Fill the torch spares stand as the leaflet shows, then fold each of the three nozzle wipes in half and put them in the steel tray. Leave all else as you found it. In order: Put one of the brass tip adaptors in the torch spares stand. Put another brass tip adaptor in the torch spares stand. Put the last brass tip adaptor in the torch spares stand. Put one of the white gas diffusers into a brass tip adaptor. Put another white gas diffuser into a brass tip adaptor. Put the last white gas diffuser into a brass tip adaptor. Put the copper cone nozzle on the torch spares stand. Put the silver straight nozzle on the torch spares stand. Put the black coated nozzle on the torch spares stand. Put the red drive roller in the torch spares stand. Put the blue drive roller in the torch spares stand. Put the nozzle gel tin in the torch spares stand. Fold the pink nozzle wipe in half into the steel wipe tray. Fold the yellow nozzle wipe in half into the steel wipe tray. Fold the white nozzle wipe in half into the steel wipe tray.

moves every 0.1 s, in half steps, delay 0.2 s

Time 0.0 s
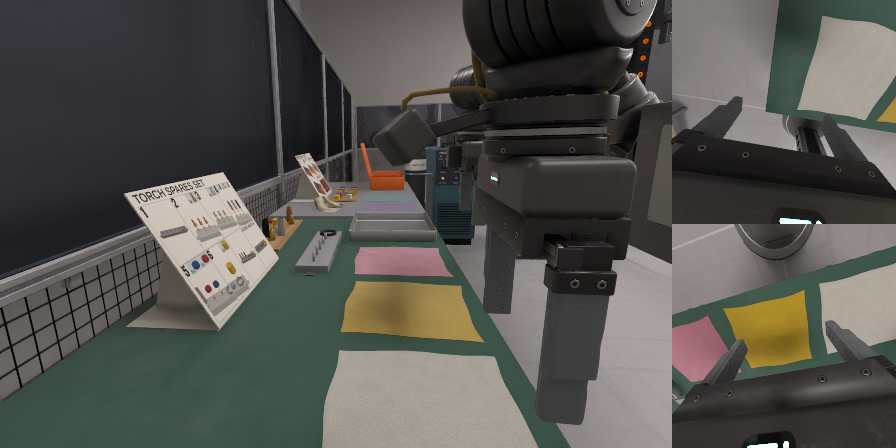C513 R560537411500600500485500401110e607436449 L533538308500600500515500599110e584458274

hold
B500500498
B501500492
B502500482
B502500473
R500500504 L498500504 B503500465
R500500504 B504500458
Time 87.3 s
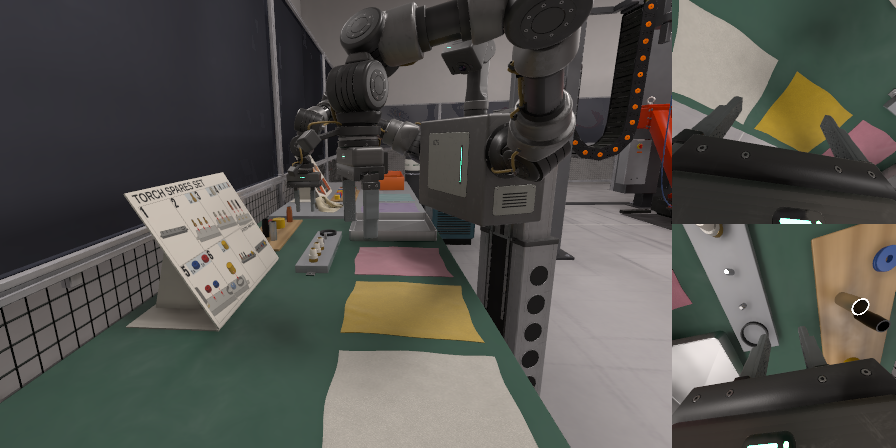C513 R471562562500600500400500509039e499473614 L510538399500600500477500597110e570458385

R469502596
R467502596
R467502598
R469502596
R469502596e517508529
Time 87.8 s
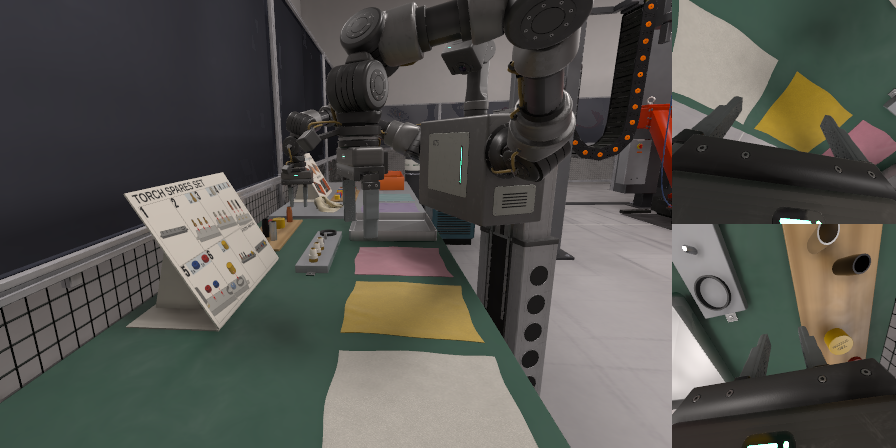C513 R463562587500600500400500509039e505476629 L510538399500600500477500597110e570458385

R468502594e515504521
R469502596e511504516
R468502592
R470502588
R474502575
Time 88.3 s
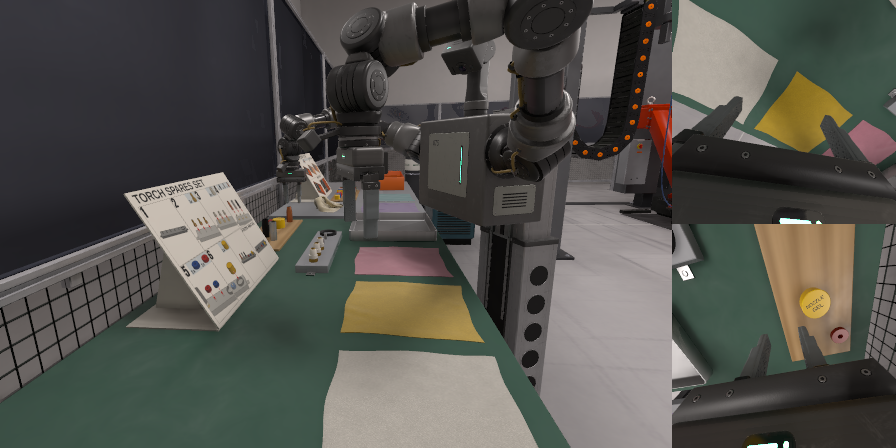C513 R454563612500600500400500509039e509479636 L510538399500600500477500597110e570458385

R479500561
R486500543
R491500528
R495500514
hold
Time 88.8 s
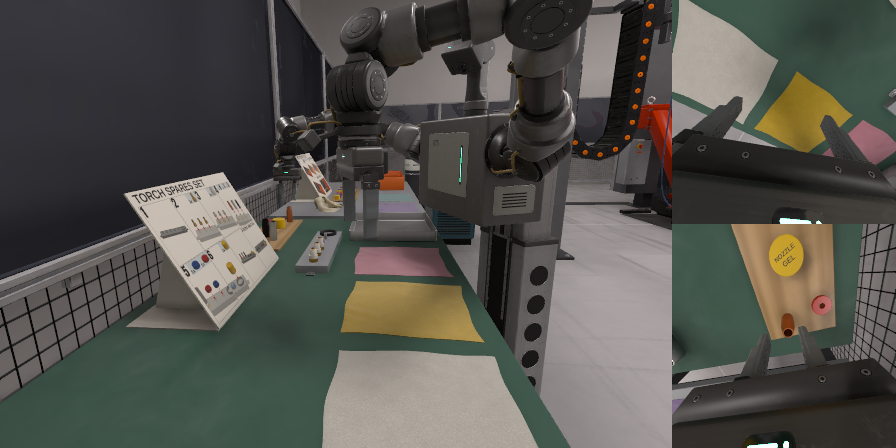C513 R448563631500600500400500509039e508481636 L510538399500600500477500597110e570458385

R500500500
hold
R500500500
R500510500
R500524500
R500540500
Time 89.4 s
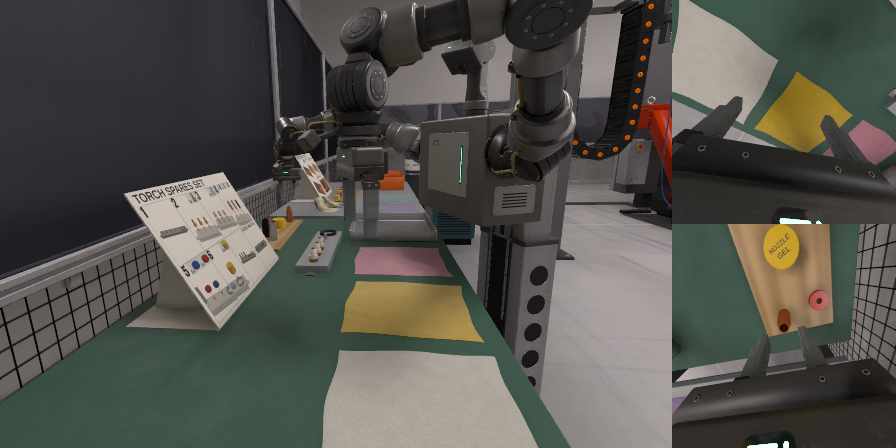C513 R447563633500600500400500509039e507481635 L510538399500600500477500597110e570458385

R500554500
R500560500e497540512
R500558500498500502500e497542514
R500546502e499536512
R500532500
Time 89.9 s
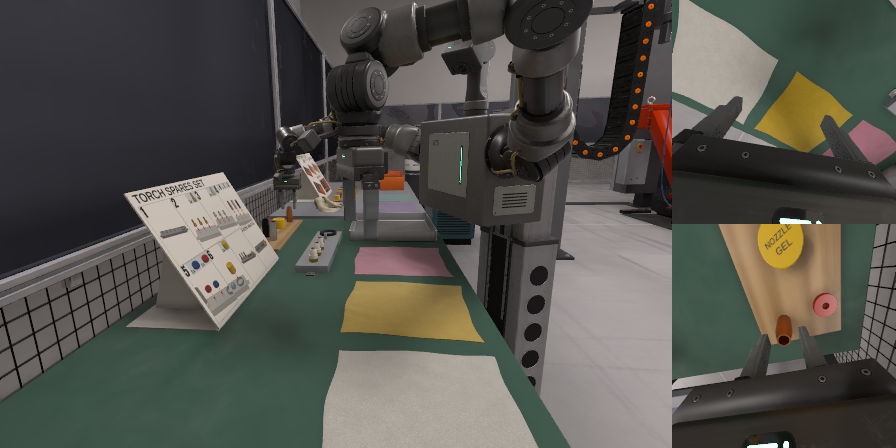C513 R447574632500600500400500509039e506487637 L510538399500600500477500597110e570458385

R502516500
hold
R500498500
hold
R500500500500500500460
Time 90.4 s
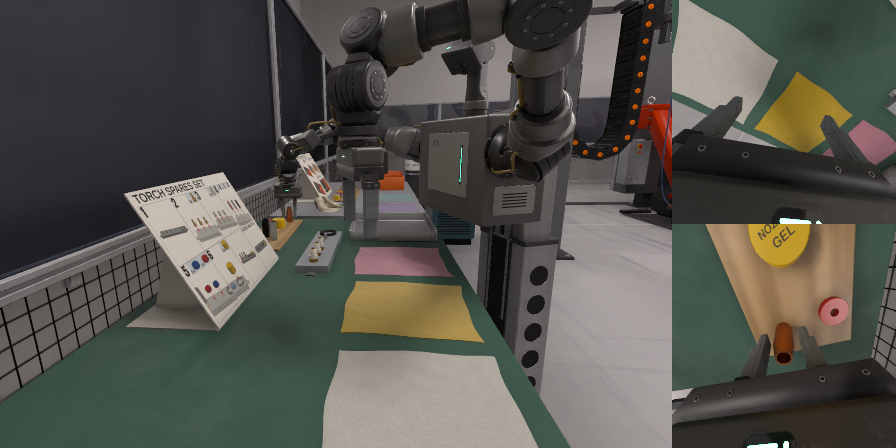C513 R447582633500600500400500509039e506493639 L510538399500600500477500597110e570458385

hold
hold
hold
hold
hold
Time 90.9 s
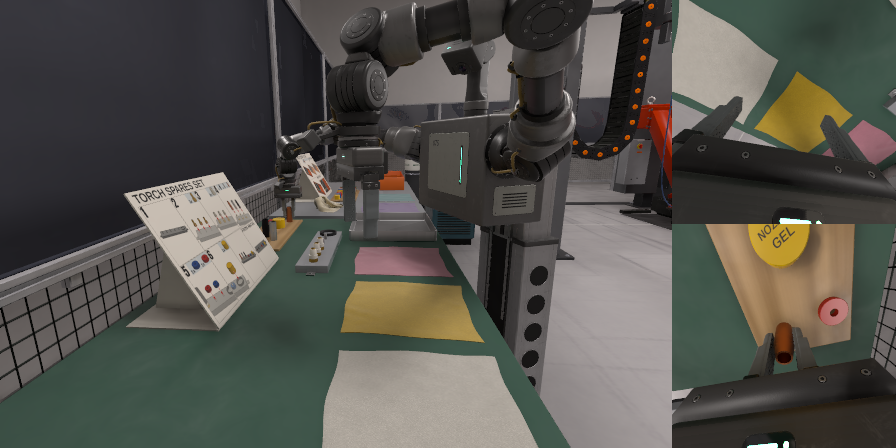C513 R447581633499600500400500509025e506493638 L510538399500600500477500597110e570458385

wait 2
R500488500
R500474500
R500454498
R500440498
R500428498
R500424498
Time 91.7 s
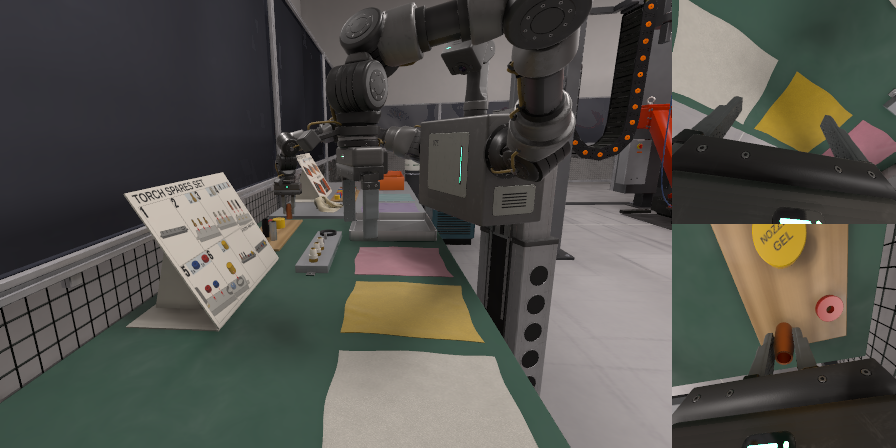C513 R447576633499600500400499509025e507490638 L510538399500600500477500597110e570458385

R502432496
R504448492
R503460484
R505470474
R510484461
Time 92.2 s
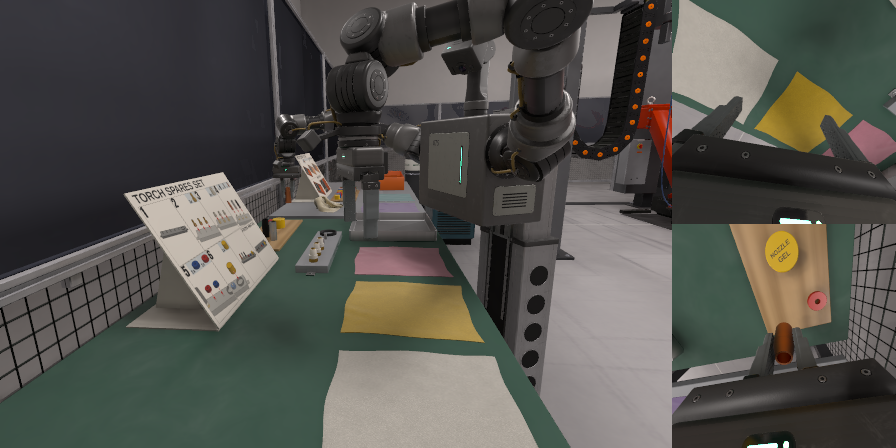C513 R447559632499600500400499509025e508482636 L510538399500600500477500597110e570458385

R514492449
R517496435e504478492
R520498419e499476486
R525498405
R525498399
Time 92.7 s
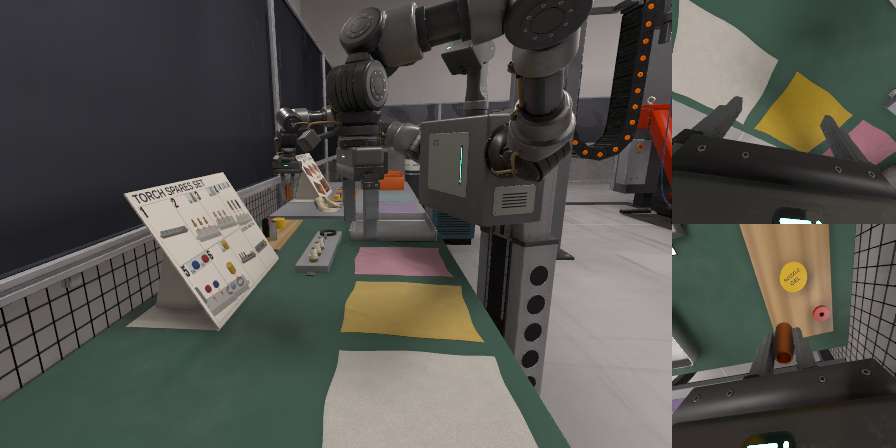C513 R450555621499600500400499509025e509478635 L510538399500600500477500597110e570458385

R525500399
R525500397500500498500
R527500395
R527500395
R525498397e481478447
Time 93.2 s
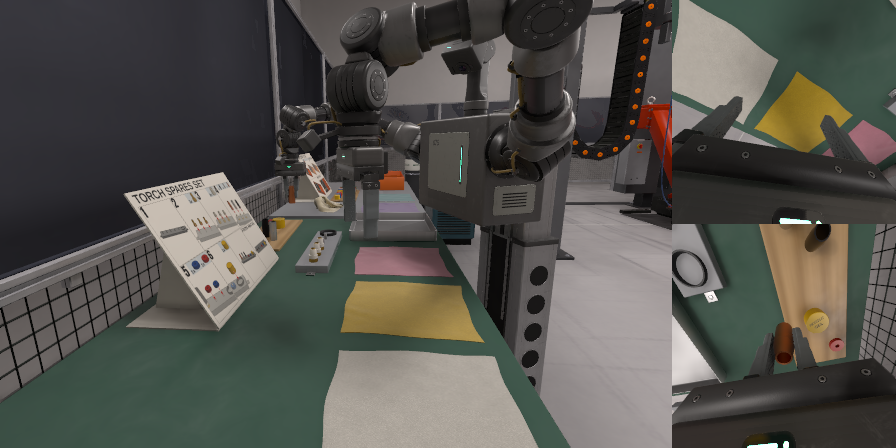C513 R456555595499600500400499509025e506475629 L510538399500600500477500597110e570458385

R525500399e483470439
R527498399e481476435
R525498397e479486435
R525500397e479492431
R525500397e478496427
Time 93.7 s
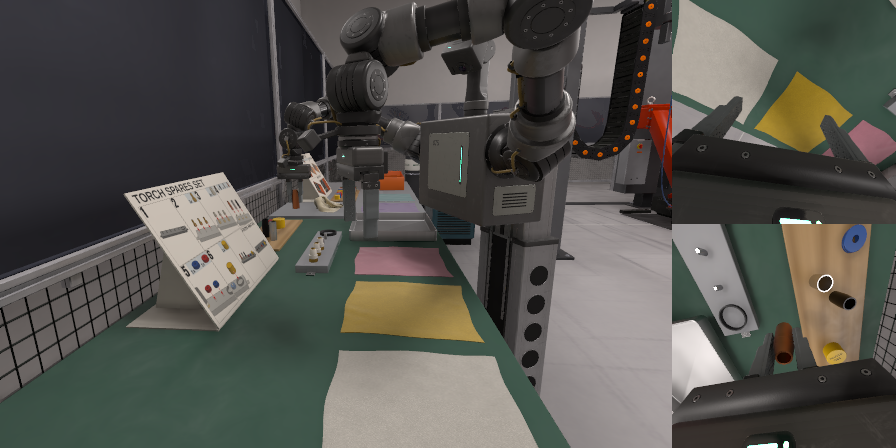C513 R463555568500600501400500509025e500470614 L510538399500600500477500597110e570458385

R525500399e482496423
R525500399
R527500399
R527498397
R525500397
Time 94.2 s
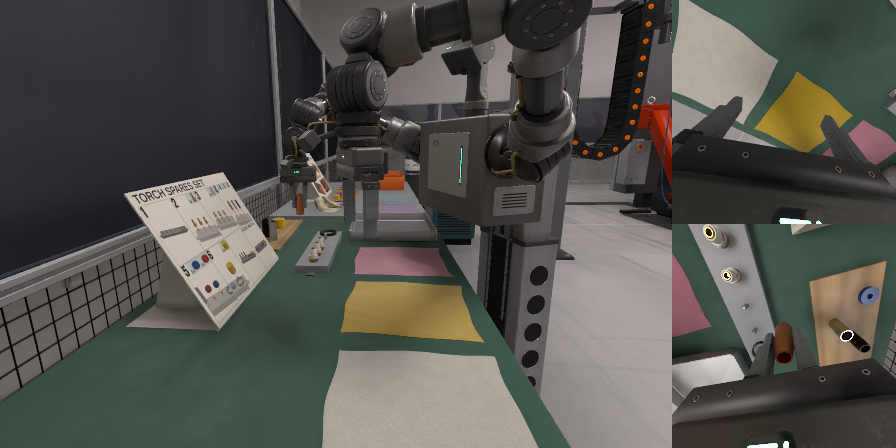C513 R470555541500600501400500509025e495468594 L510538399500600500477500597110e570458385

R525500397
R525500399
R525498399
R524498409
R520500421500500500500
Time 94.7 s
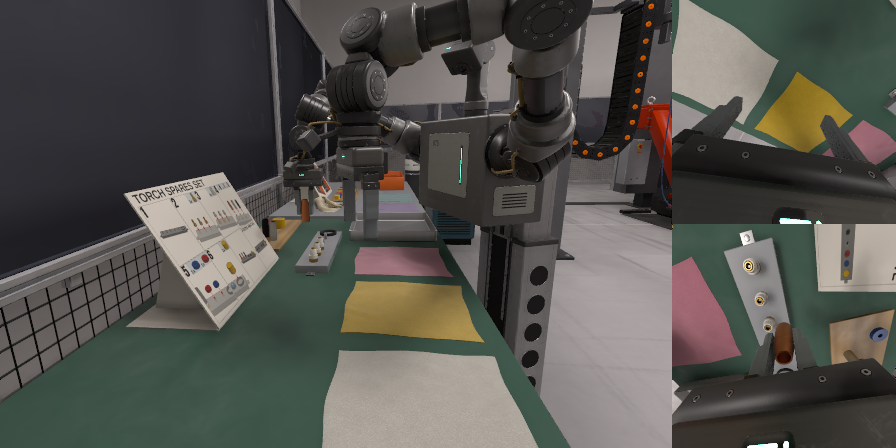C513 R477555514500600500400500509025e494469571 L510538399500600500477500597110e570458386

R515504439
R510508455
R507516470
R505526478
R503536488e495518486
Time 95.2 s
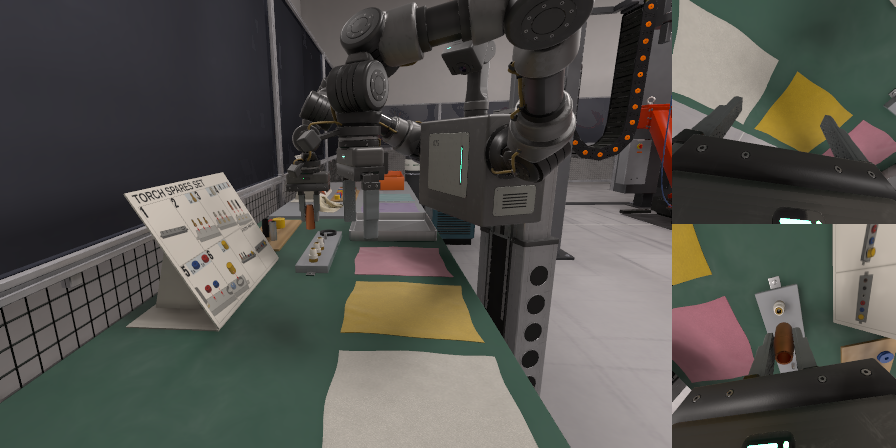C513 R482556494500600501400500509025e497471552 L510538398500600500477500597110e570458385

R502544496e492522492
R502540500
R502530502
R500516502
hold
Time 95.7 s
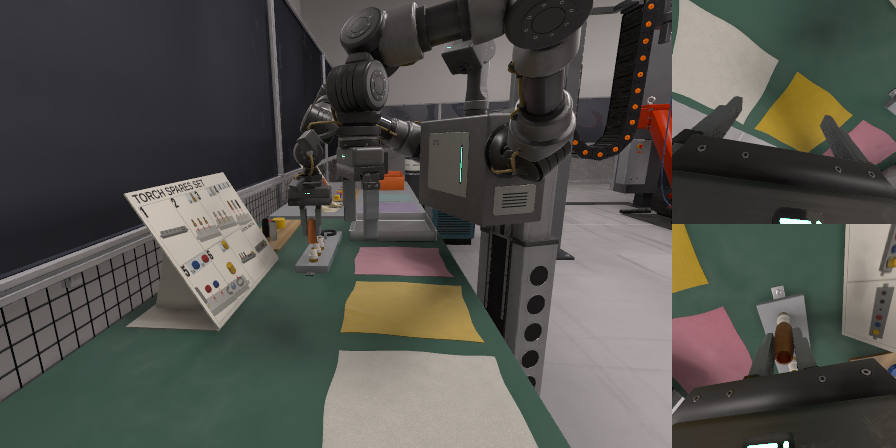C513 R483566491500600501400500509025e496476548 L510538399500600500477500597110e570458385

hold
hold
R500502502
R502506502
R502510502498500500500
R502510500
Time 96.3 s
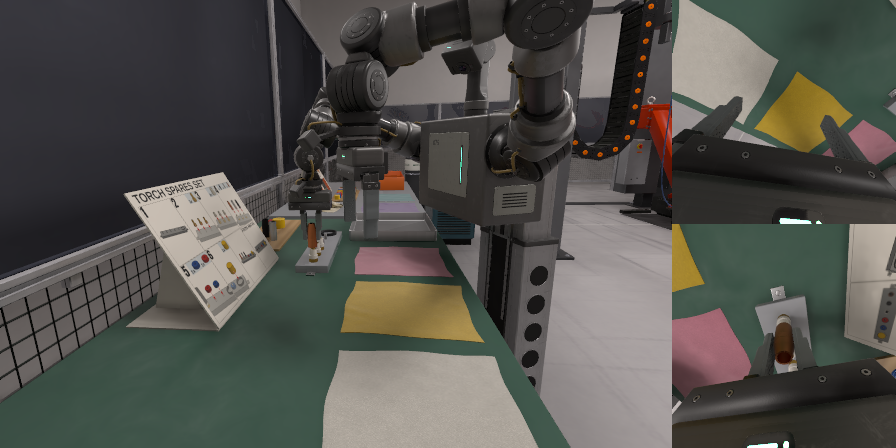C513 R483568491500600500400500509025e496478548 L510538399500600500477500597110e570458385

R500510500
R500510500
R500510500
R500510500
R500508502
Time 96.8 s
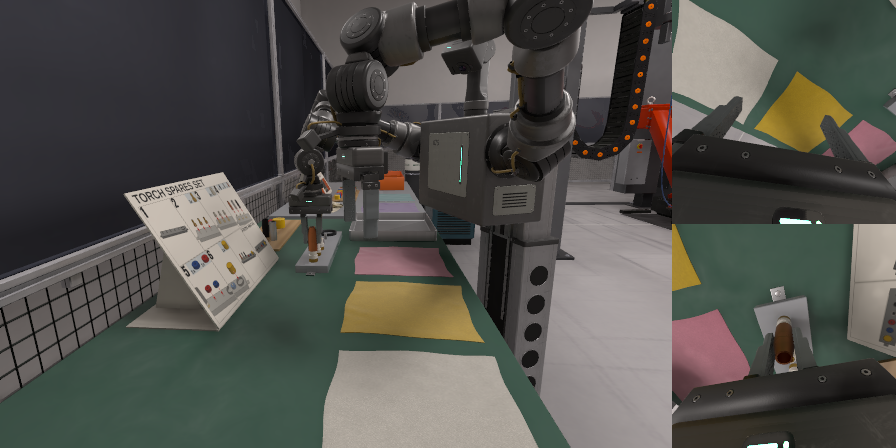C513 R483571491500600500400500509025e495480549 L510538399500600500477500597110e570458385

R500506502
R500504500
R502504500
hold
R500502500
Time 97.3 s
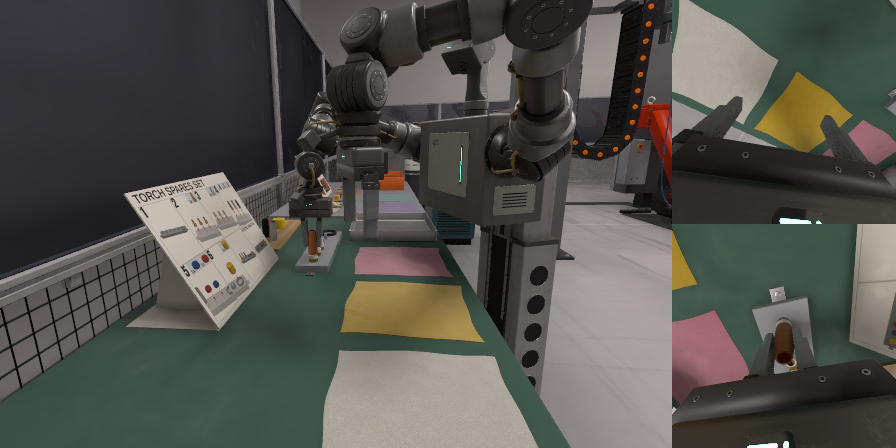C513 R483573491500600500400500509025e494481549 L510538399500600500477500597110e570458385

hold
hold
hold
R500500500500500500515
hold
hold
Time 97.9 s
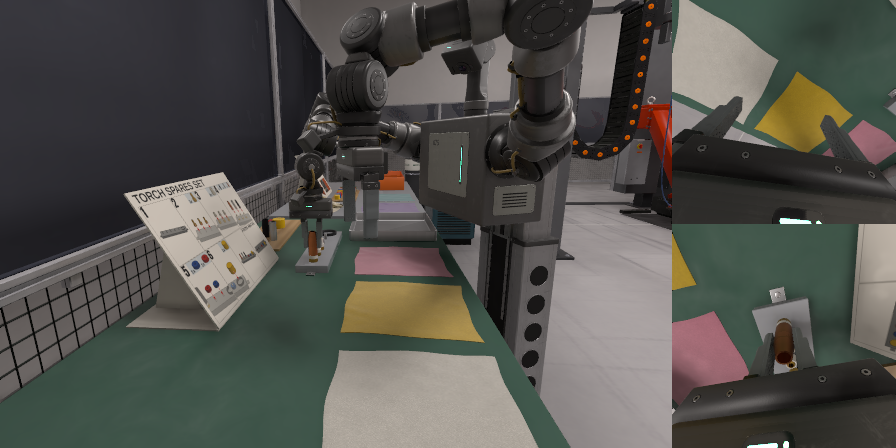C513 R483573491500600500400500509025e494482549 L510538399500600500477500597110e570458385

hold
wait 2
R502488502
R502476502
R500458500
R500446500
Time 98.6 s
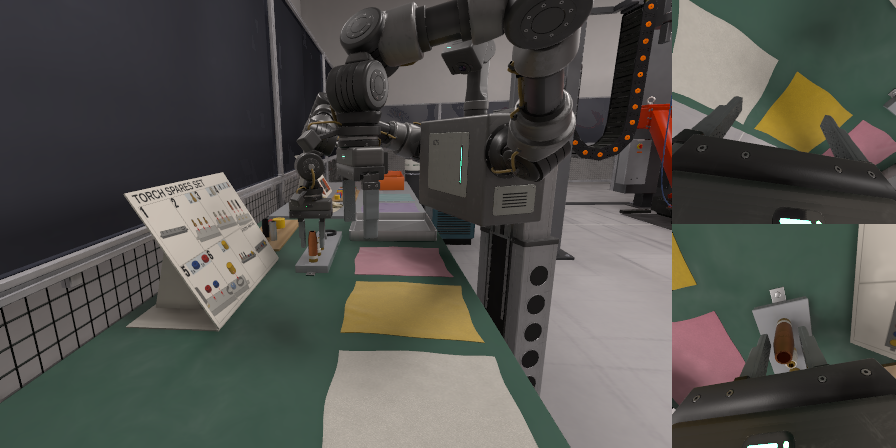C513 R483573491500600500400500509040e494481549 L510538399500600500477500597110e570458385

R500442500
R500444504
R496454510
R495464518
R493474526
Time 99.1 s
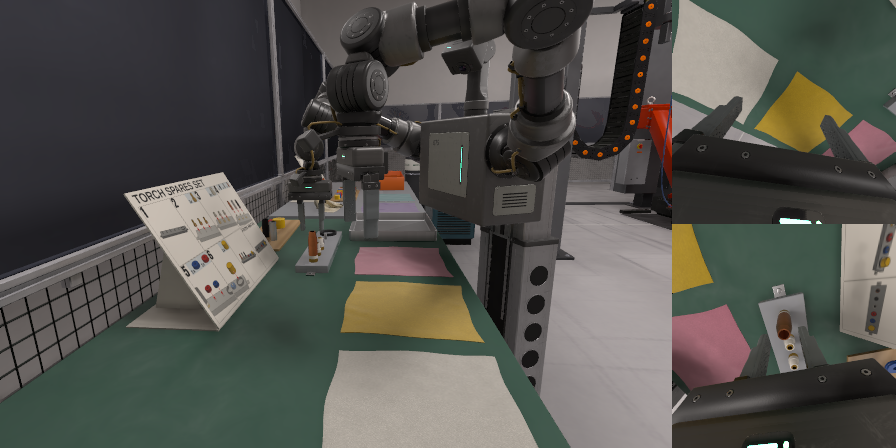C513 R483560492500600500400500509040e497473550 L510538399500600500477500597110e570458385

R492484536
R488492549
R483496561
R480498577
R476500589
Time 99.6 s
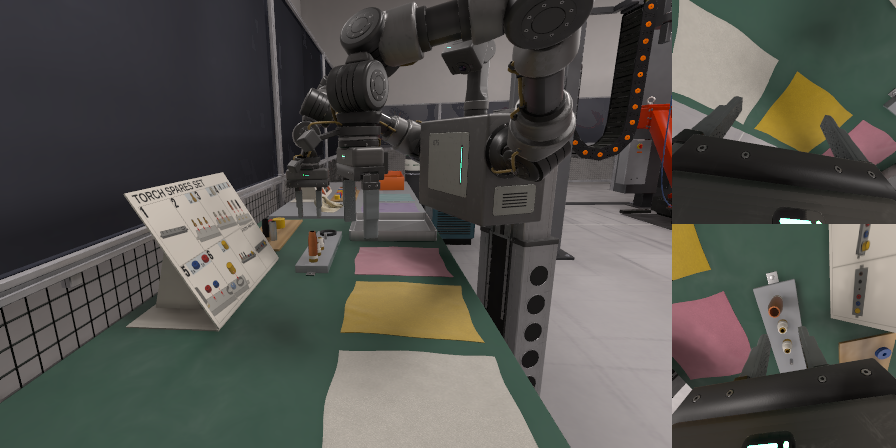C513 R481554500500600500400500509040e497469558 L510538398500600500477500597110e570458385

R474502593e496492578
R474504589
R466504582
R457508574
R445516575
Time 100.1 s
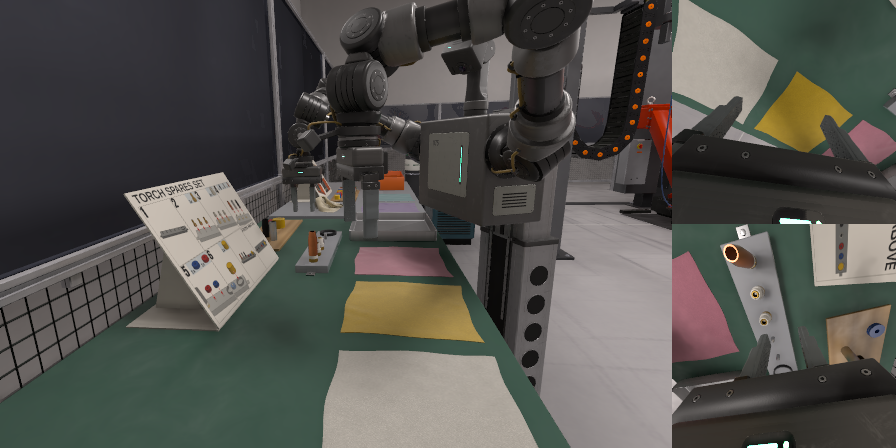C513 R474554522500600499400500509040e495467579 L510538399500600500477500597110e570458385

R440520575
R435520573
R435520573
R437520573
R441518569
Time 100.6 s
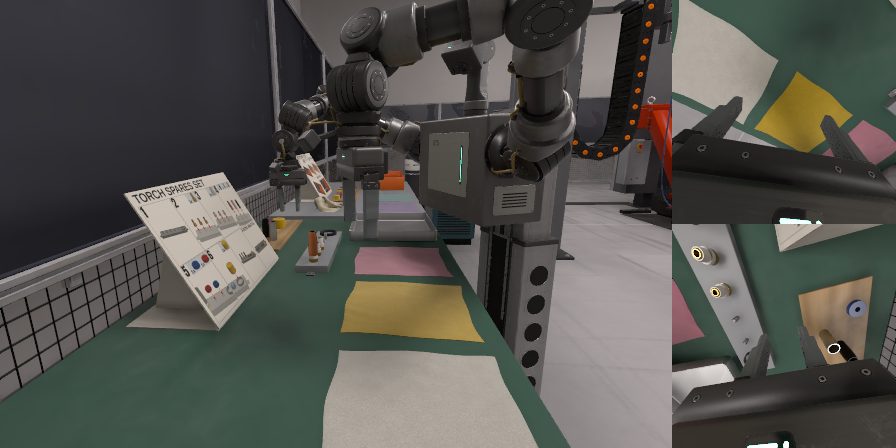C513 R460558541500600499400500509040e493471591 L510538399500600500477500597110e570458385

R449516559
R458512548
R470508533
R479506523
R490502510
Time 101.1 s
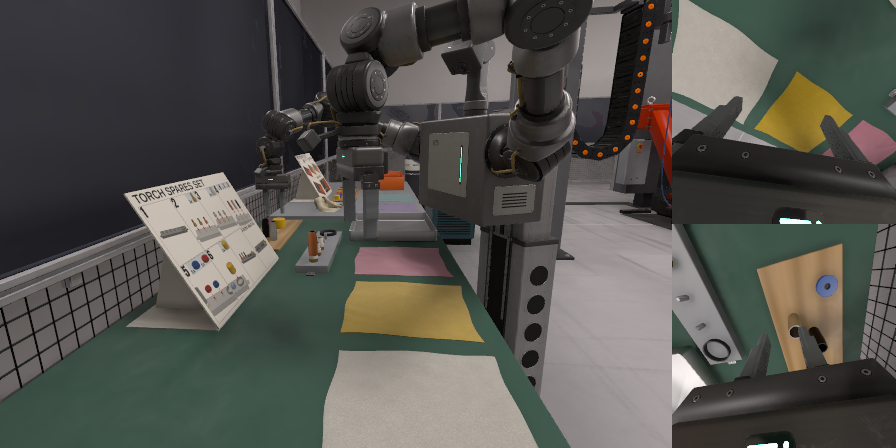C513 R446562557501600499400501509040e492476596 L510538399500600500477500597110e570458385

hold
hold
R500500500
R500502500
R500512500
R500524500
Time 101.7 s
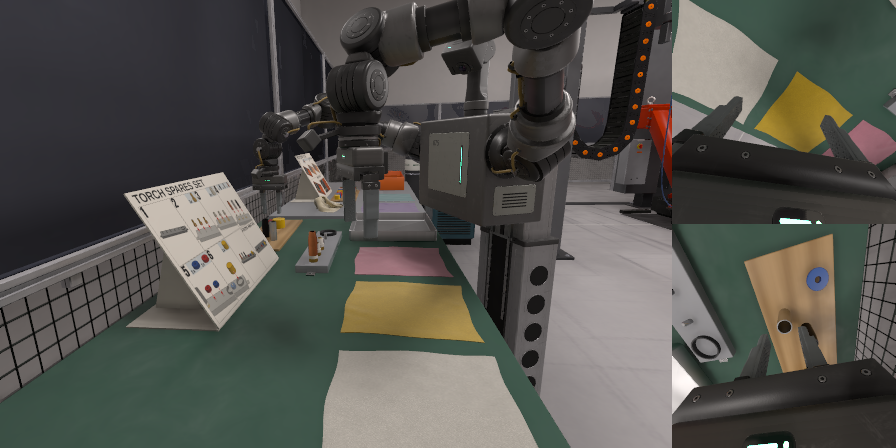C513 R443563561500600500400500509040e492477596 L510538399500600500477500597110e570458385

R498540500
R498552500502500500500
R500560500e486544503
R500560498
R500546500
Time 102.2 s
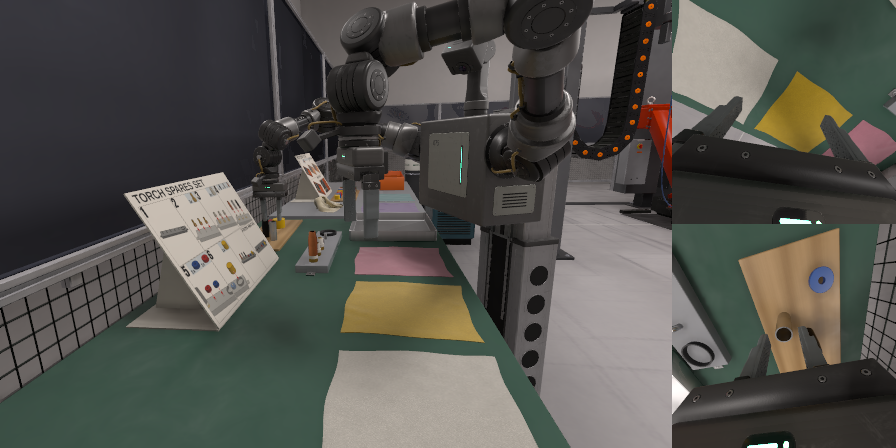C513 R443569561500600500400500509040e490481596 L510538399500600500477500597110e570458385

R500532500
R500514500
hold
R500500500
hold
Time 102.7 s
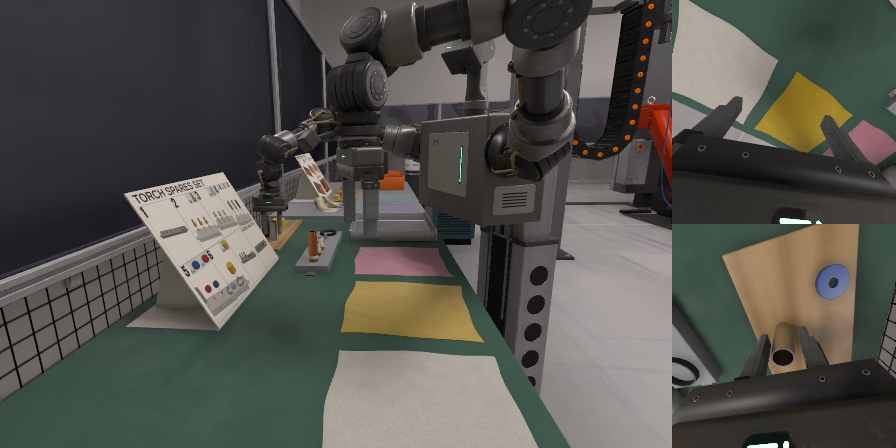C513 R442582561500600501400500509040e488489596 L510538399500600500477500597110e570458385

R500500500500500500460
hold
hold
hold
hold
hold
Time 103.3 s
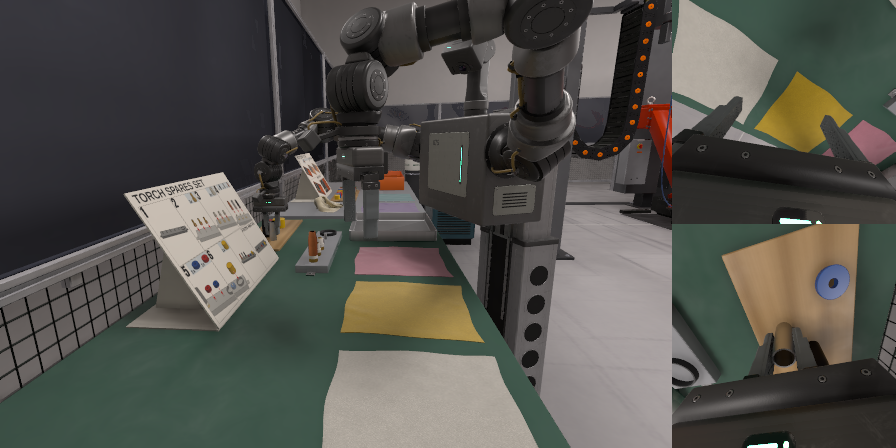C513 R442582561500600501400500509025e488489596 L510538399500600500477500597110e570458385

R502488500
R502476500
R500458500
R500444500
R500430500
R502426500
R502434498
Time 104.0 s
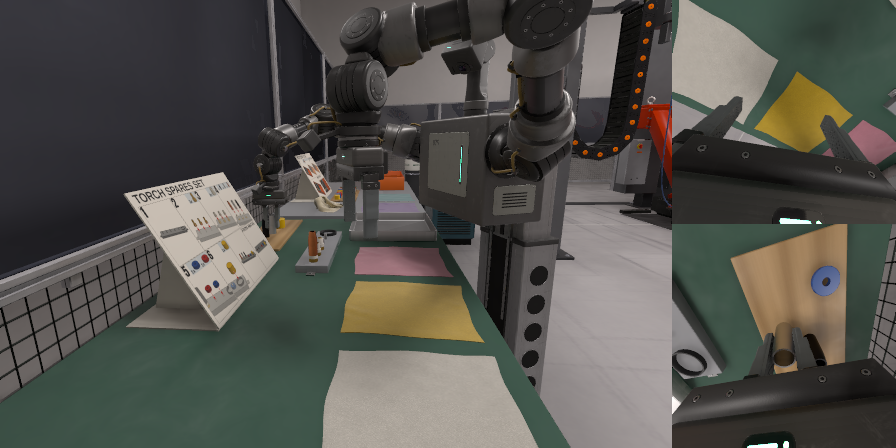C513 R442574561500600500400500509025e489484596 L510538399500600500477500597110e570458385

R504446496
R510458492
R515468483
R521480477
R527488469
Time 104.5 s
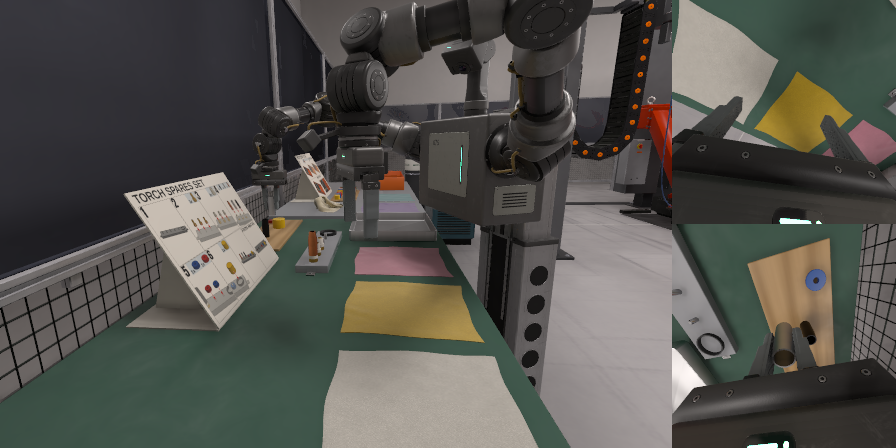C513 R443559560500600501400500509025e492475596 L510538399500600500477500597110e570458385

R538494458
R548498448
R557498435e503490486
R563498429498500500500e507478474
R567498427e508476468
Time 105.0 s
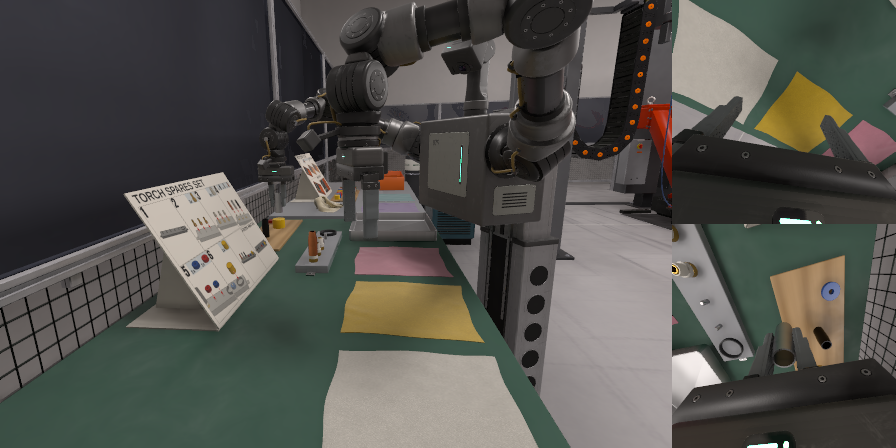C513 R452555550500600501400500509025e493472594 L510538399500600500477500597110e570458385

R568500425e504484462
R564500423
R560500423
R556500419
R550498420
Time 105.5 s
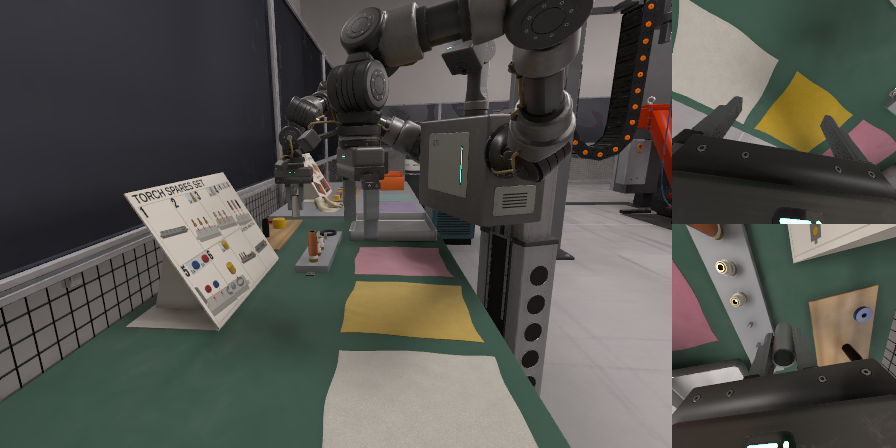C513 R469555531499600500400499509025e494468585 L511538399500600500477500597110e570458385

R543498428
R533500438
R524504453
R518510465
R513518475
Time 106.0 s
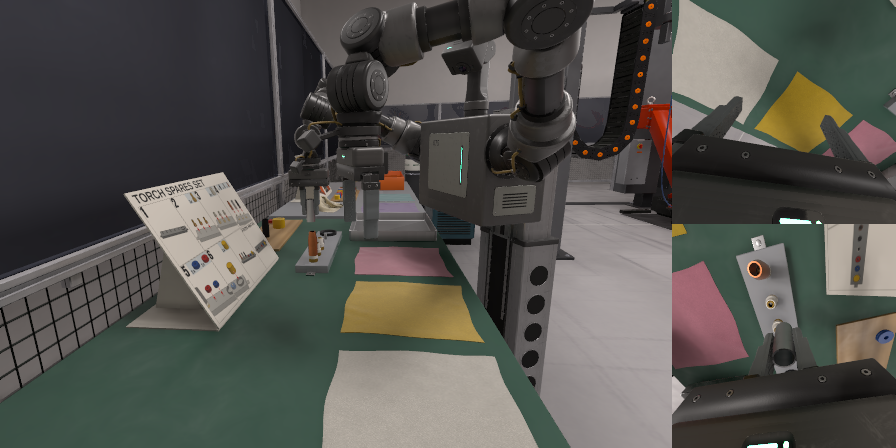C513 R481555512500600500400500509025e495468570 L510538398500600500477500597110e570458385

R509528482
R506538490
R502544498
R500538500
R500528502
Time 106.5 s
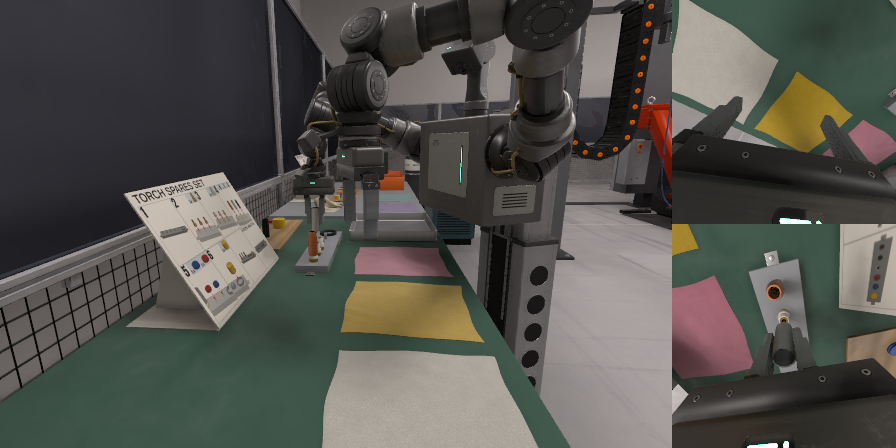C513 R485561505500600500400500509025e494472563 L510538399500600500477500597110e570458385

R500514502
hold
hold
hold
R500502500
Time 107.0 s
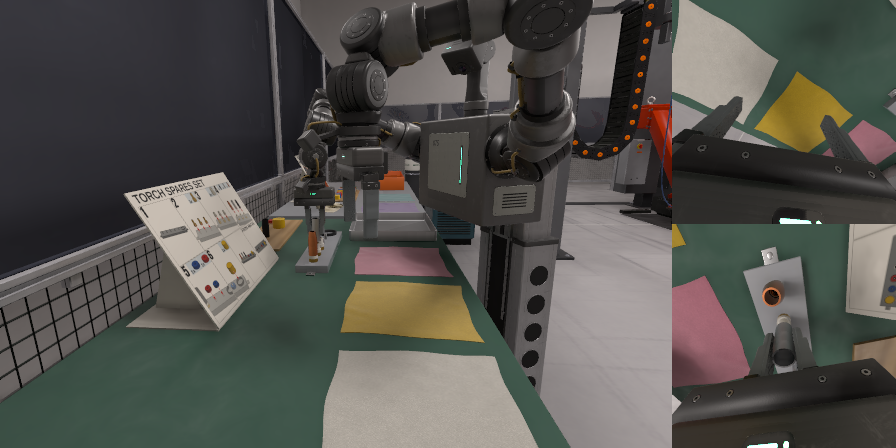C513 R484568505500600500400500509025e492477563 L510538399500600500477500597110e570458385

R500506500
R500510500
R500510500
R500510500
R500510500
R502512500
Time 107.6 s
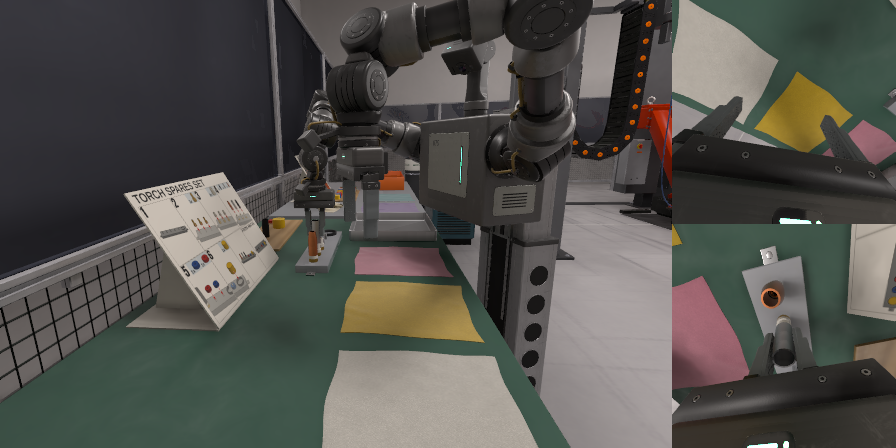C513 R484569505500600500400500509025e492478563 L510538399500600500477500597110e570458385

R502512500
R500510500
R500508500
R500504500
R500504502
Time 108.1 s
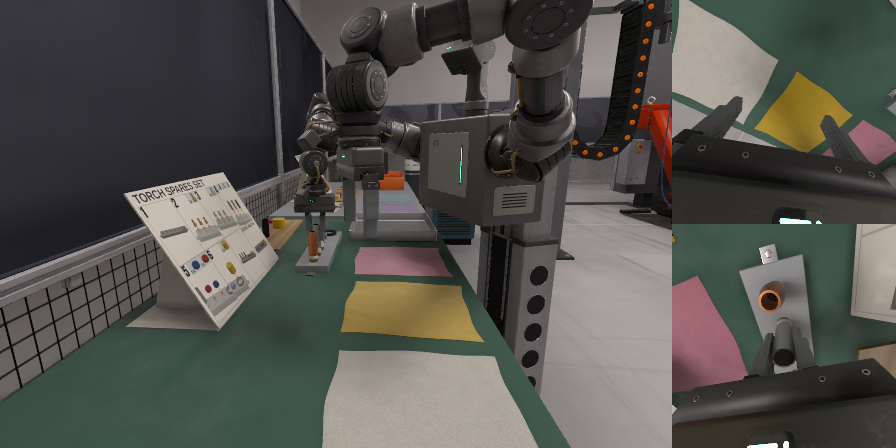C513 R484572505500600500400500509025e491480562 L510538399500600500477500597110e570458385

hold
R500502500
R500502500
R502504500
R502504500
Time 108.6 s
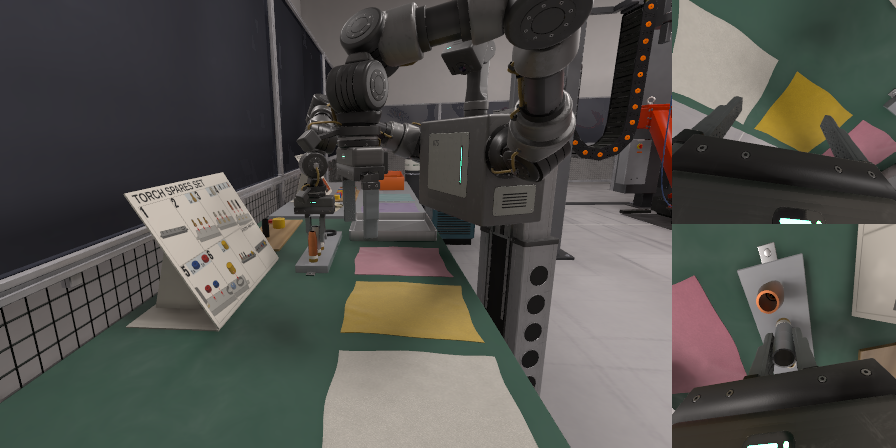C513 R484574505500600500400500509025e491481562 L510538399500600500477500597110e570458385

R500500500
hold
hold
hold
hold
